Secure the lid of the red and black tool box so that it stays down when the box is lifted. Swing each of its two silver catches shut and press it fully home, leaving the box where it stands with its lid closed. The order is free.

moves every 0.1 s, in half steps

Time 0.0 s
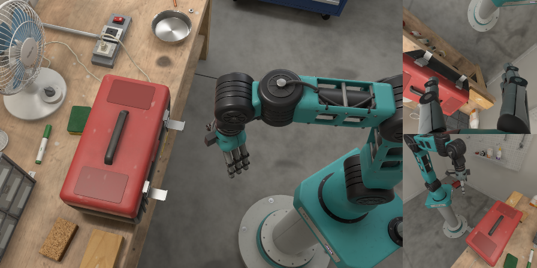C566 R521705338500600500553500415106t500436622i519562623m500562623r481562623

hold
R496508495497502503500
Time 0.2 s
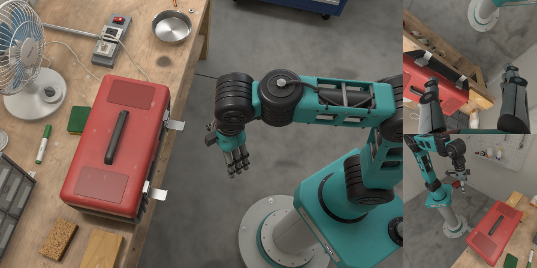C566 R520705338500600500553500415106t500436622i519562623m500562623r481562623

R491520489493508509500
R487536479489512515500
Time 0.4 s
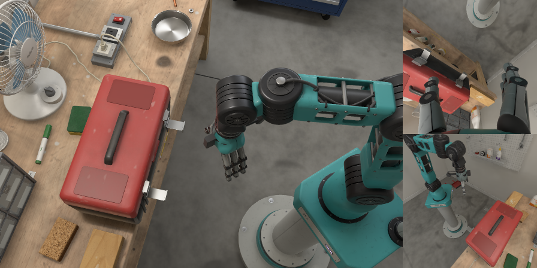C566 R519708337495600497550500413106t500436622i519562623m500562623r481562623

R481548469485516521500
R479552465481518523500
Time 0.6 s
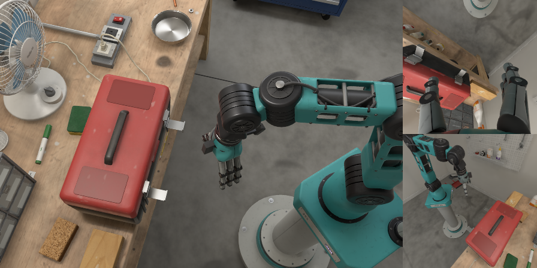C566 R517714333487599492544499410106t500436622i519562623m500562623r481562623

R476552464482518525500
R476552464482520525500
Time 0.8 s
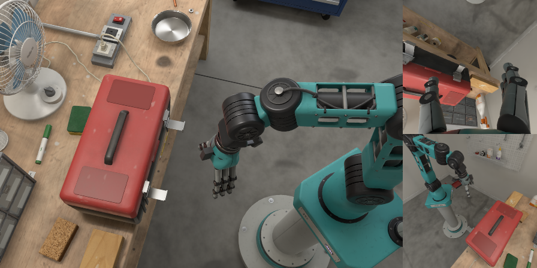C566 R514719329477597487538497408106t500436622i519562623m500562623r481562623

R477552466480520526500
R478552468480518526500
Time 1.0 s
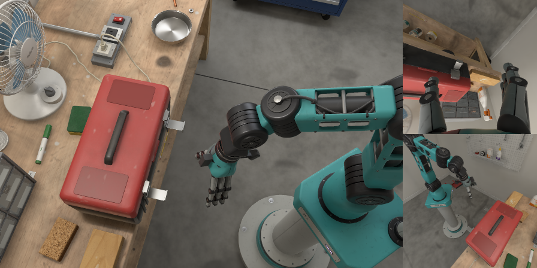C566 R511725326467593482532493405106t500436622i519562623m500562623r481562623

R478554468482518525500
R477554466482518525500
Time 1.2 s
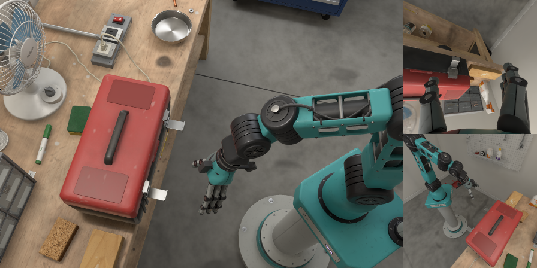C566 R508731322458588479526490404106t500436622i519562623m500562623r481562623

R478554468482520525500
R477554471482520525500
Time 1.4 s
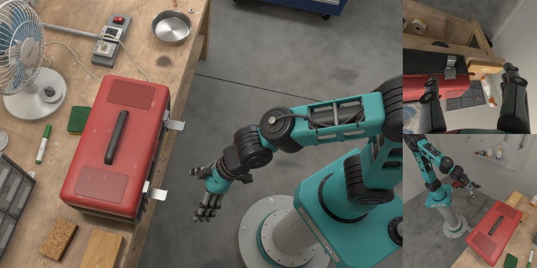C566 R506736319448582477520486403106t500436622i519562623m500562623r481562623

R478554472482518525500
R480550474484518524500
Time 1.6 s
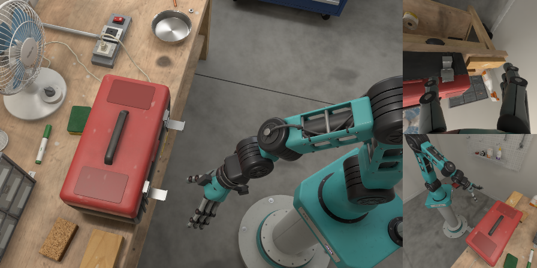C566 R503742316440576476515481403106t500436622i519562623m500562623r481562623

R484546476485518521500
R488538481486514519500
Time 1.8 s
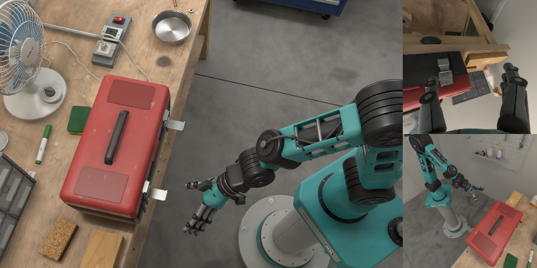C566 R501747313433570476510477403106t500436622i519562623m500562623r481562623

R491528489491510515500
R495518493495506509500
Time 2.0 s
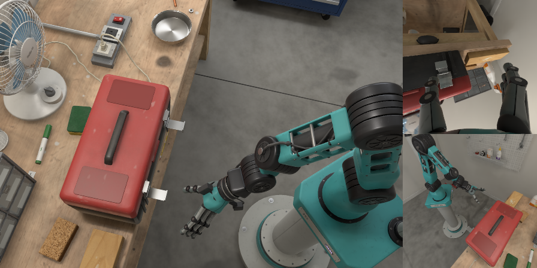C566 R501749312429566477508475404106t500436622i519562623m500562623r481562623

R497510497496502506500
R497504499
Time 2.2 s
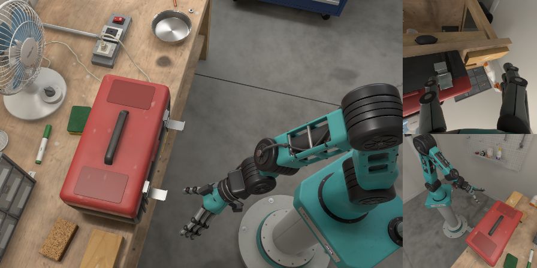C566 R500750312427564476509474404106t500436622i519562623m500562623r481562623

hold
hold
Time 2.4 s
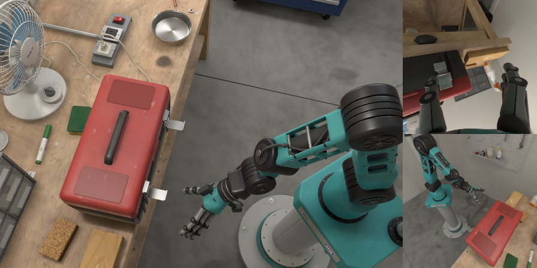C566 R500750312427564476509474404106t500436622i519562623m500562623r481562623

R499504498
R492522497
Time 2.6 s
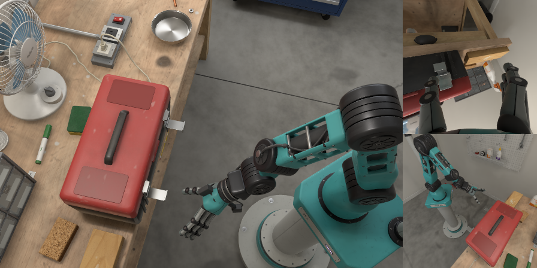C566 R500751312427564476509474404106t500436622i519562623m500562623r481562623

R483542496
R476558495
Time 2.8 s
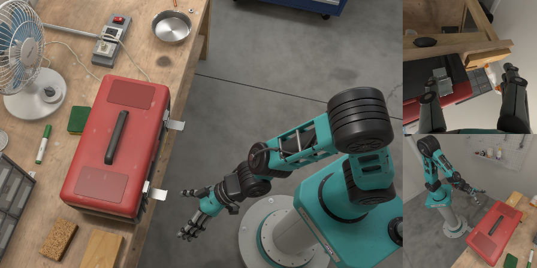C566 R498756311427564476509474404106t500436622i519562623m500562623r481562623

R474564494
R468560496
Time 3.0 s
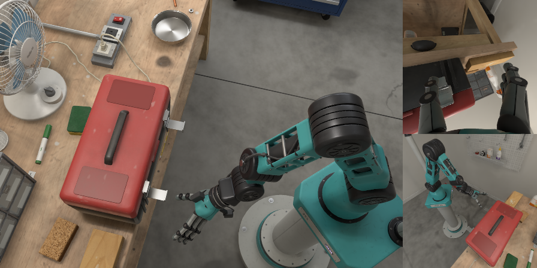C566 R495763311427564476509474404106t500436622i519562623m500562623r481562623

R465548499500498500500
R465526504
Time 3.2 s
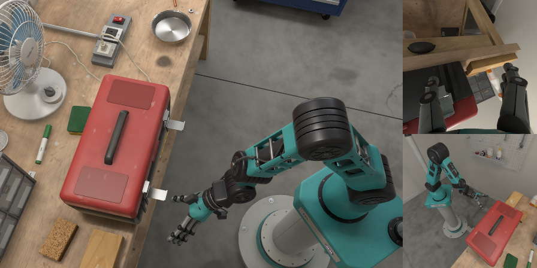C566 R491768311428564475509474404106t500436622i519562623m500562623r481562623

R469504504
R482480503
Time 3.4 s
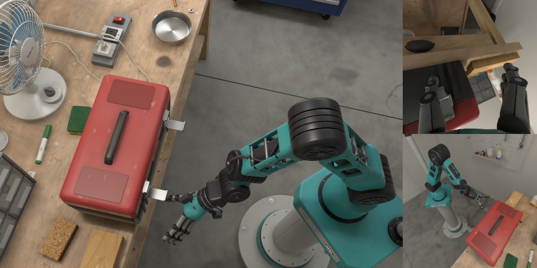C566 R488767311428564475510474404106t500436622i519562623m500562623r481562623

R492462501
R496452502
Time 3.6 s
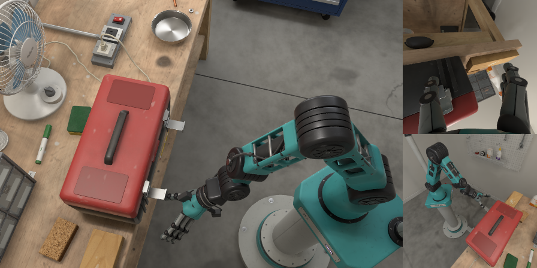C566 R487763311428564475509474404106t500436622i519562623m500562623r481562623

R494448500
R486450504
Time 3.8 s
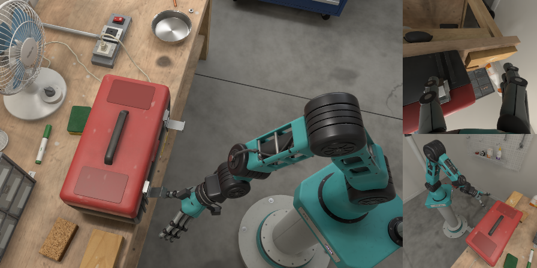C566 R486757311427564475509474404106t500436622i519562623m500562623r481562623

R476456506
R470468506
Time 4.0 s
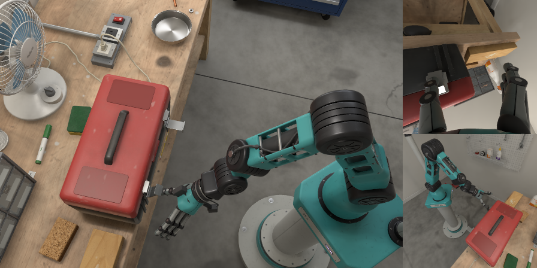C566 R484753312427564475509474404106t500436622i519562623m500562623r481562623

R469480504
R474490504
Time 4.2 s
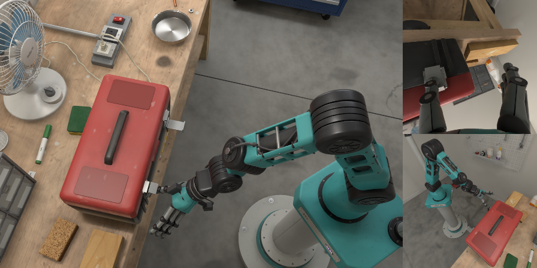C566 R480751313428564475509474404106t500436622i519562623m500562623r481562623

R480494504
R488498503
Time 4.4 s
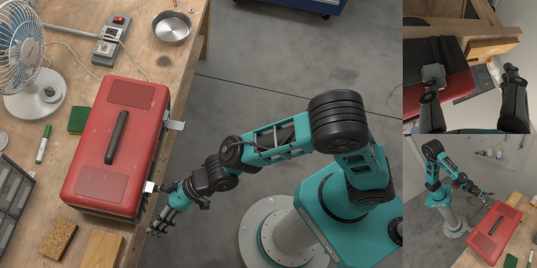C566 R479751313428564475509474404106t500436622i519562623m500562623r481562623

hold
hold
hold
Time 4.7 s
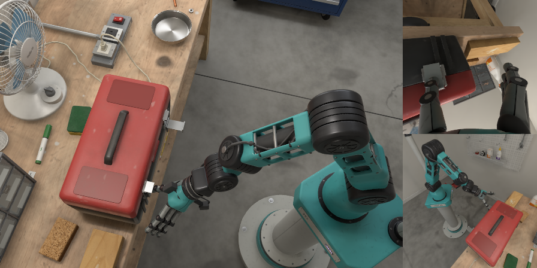C566 R479751313428565476509474404106t500436622i519562623m500562623r481562623

R526500504
R554500514
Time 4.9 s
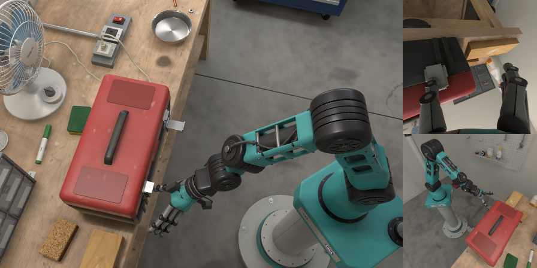C566 R482751314427564476509474404106t500436622i519562623m500562623r481562623

R570498538
R571496561
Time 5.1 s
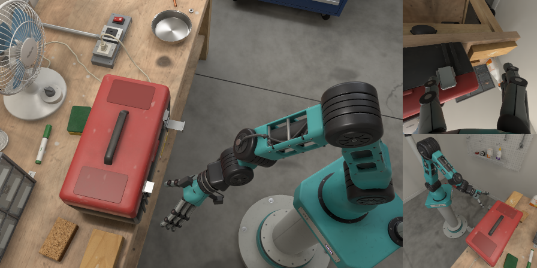C566 R490751319427564476509474404106t500436622i519562623m500562623r481562623

R565494579
R556496587
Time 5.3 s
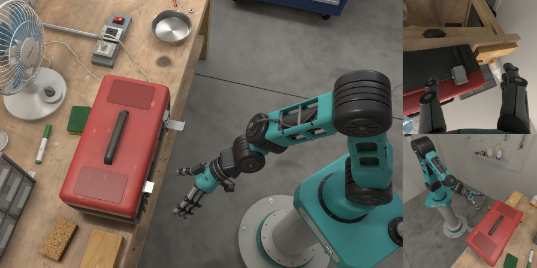C566 R497750327427564476509474404106t500436622i519562623m500562623r481562623

R546496594
R541496598
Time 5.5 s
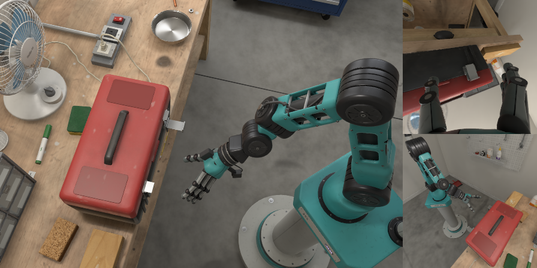C566 R502750338427564475509474404106t500436622i519562623m500562623r481562623

R535494600
R530494598
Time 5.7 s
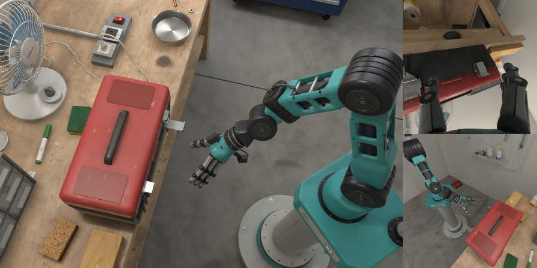C566 R506749348428564475509474404106t500436622i519562623m500562623r481562623

R523496592
R519496583
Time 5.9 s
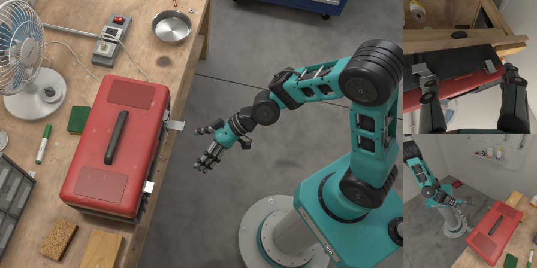C566 R508748358428564475509474404106t500436622i519562623m500562623r481562623

R514498566
R510498546
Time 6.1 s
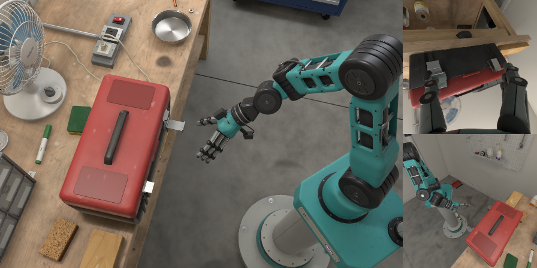C566 R510748364428564475510474404106t500436622i519562623m500562623r481562623

R504500526
R502500514
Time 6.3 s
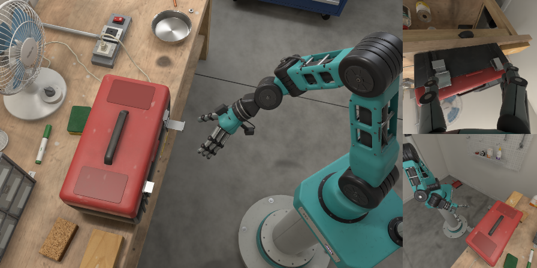C566 R510748366428564475509474404106t500436622i519562623m500562623r481562623

R500500506
hold
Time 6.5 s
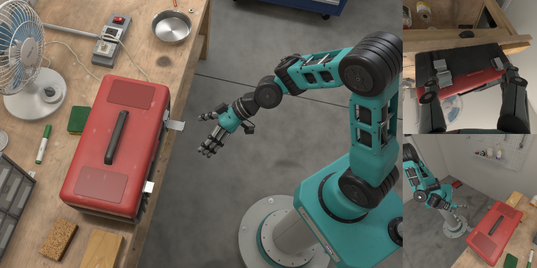C566 R510748367428564475509474404106t500436622i519562623m500562623r481562623

R500500500
hold
R498504501
R494524496
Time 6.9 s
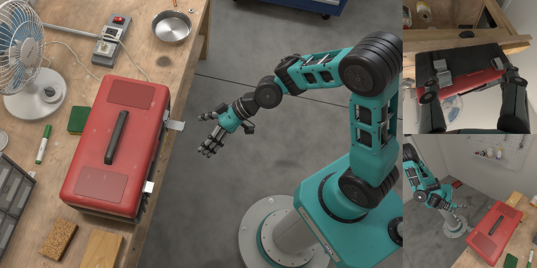C566 R510748367428564475509474404106t500436622i519562623m500562623r481562623

R486546493
R482564488500502500500
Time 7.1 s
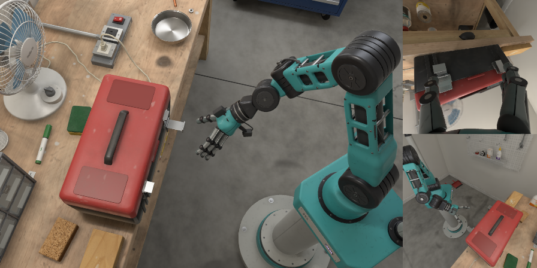C566 R509753366428564475509474404106t500436622i519562623m500562623r481562623

R478572490
R473568492500502500500
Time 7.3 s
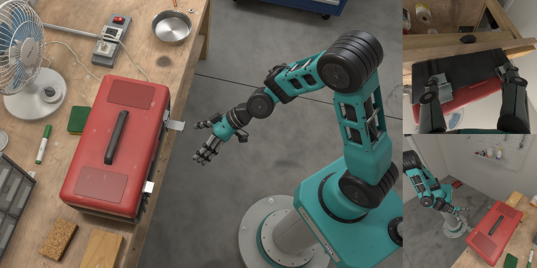C566 R507761365427564476509474404106t500436622i519562623m500562623r481562623

R466556497
R465530499
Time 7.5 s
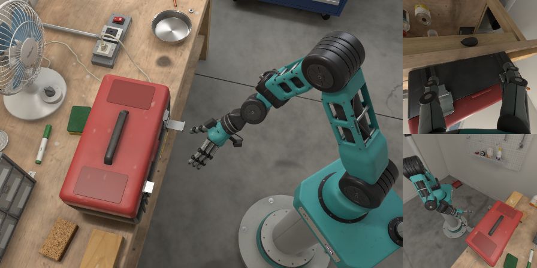C566 R503767365427565476508474404106t500436622i519562623m500562623r481562623

R469504504
R482478503
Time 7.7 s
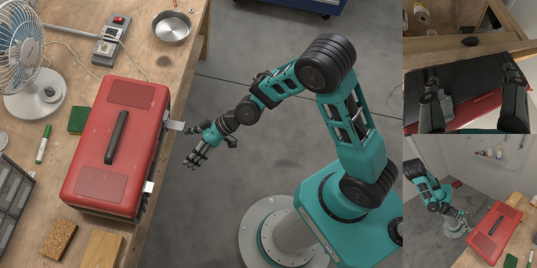C566 R500768365427564476508474404106t500436622i519562623m500562623r481562623

R492462501
R496452502
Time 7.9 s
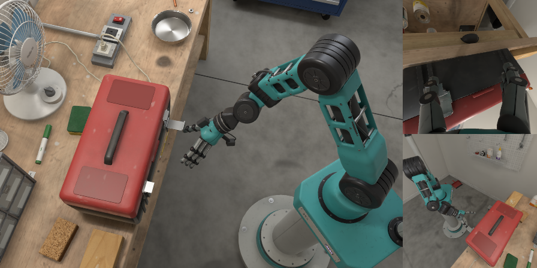C566 R499764365427565476508474404106t500436622i519562623m500562623r481562623

R494448502
R486450502
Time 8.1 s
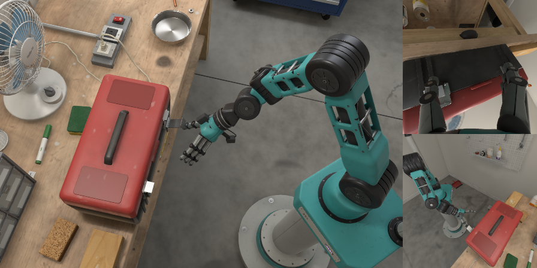C566 R498758366427564476508474404106t500436622i519562623m500562623r481562623

R476456504
R470468506
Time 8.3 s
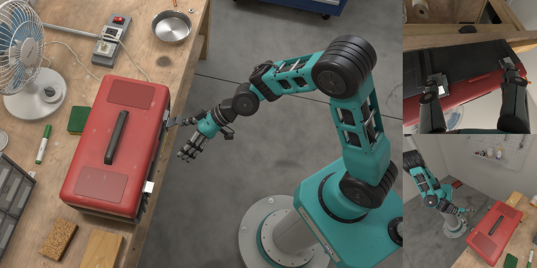C566 R496754366427565476508474404106t500436622i519562623m500562623r481562623

R470480506
R474490504
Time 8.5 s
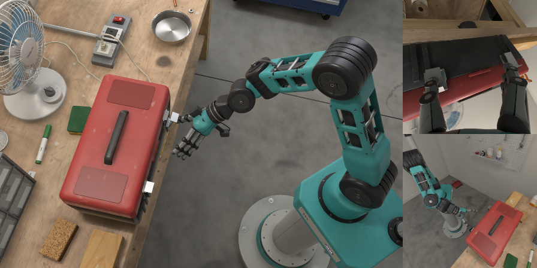C566 R492751367427565476508474404106t500436622i519562623m500562623r481562623

R478496505
Rt500499500
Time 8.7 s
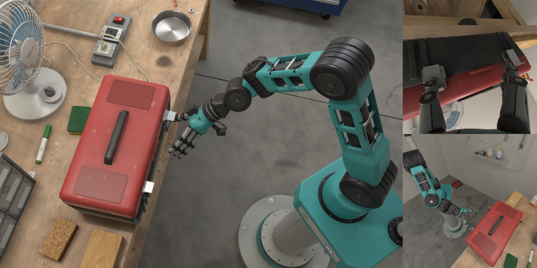C566 R490751367427564476508474404106t500436622i519562623m500562623r481562623

hold
R500500500
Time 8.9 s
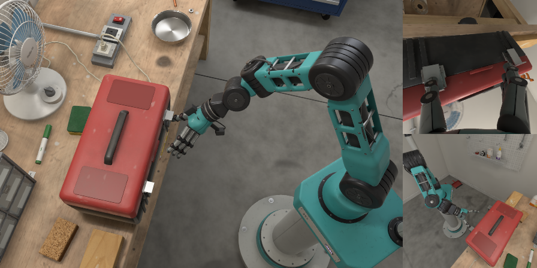C566 R490751367427564476508474404106t500435622i519562623m500562623r481562623

Rt500501500
R504500498
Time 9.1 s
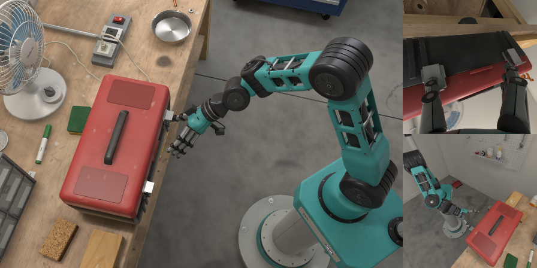C566 R490751367427564476508474404106t500436622i519562623m500562623r481562623

R522496495499500498500
R547490493500500496500
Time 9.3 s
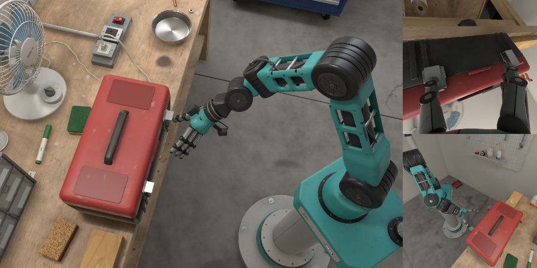C566 R493750367428565476508473404106t500436622i519562623m500562623r481562623

R569478493500500494500
R579468493498500490500
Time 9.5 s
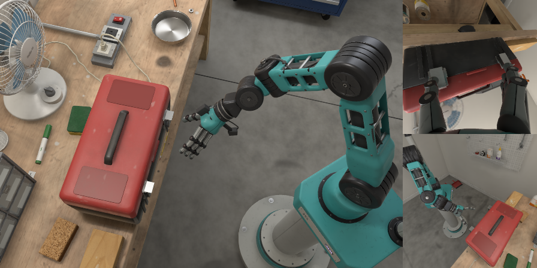C566 R501748366430567476507473404106t500436622i519562623m500562623r481562623

R578462494498500490500
R569460495499500492500
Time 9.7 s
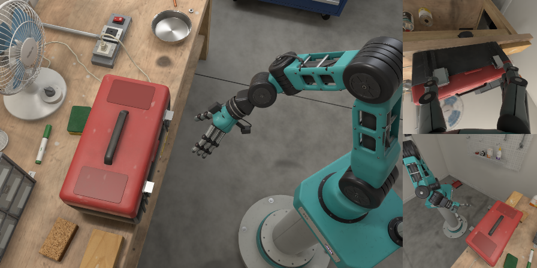C566 R509743365432569476506472404106t500436622i519562623m500562623r481562623

R553466497500500494500
R536474498500500494500
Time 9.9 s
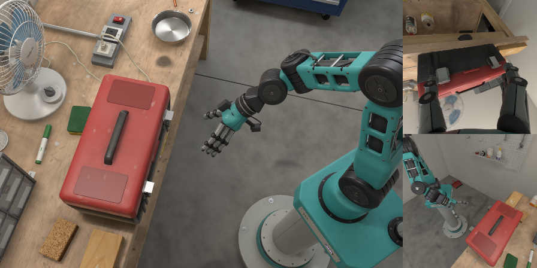C566 R514740365433570476505472404106t500436622i519562623m500562623r481562623

R517486499
hold
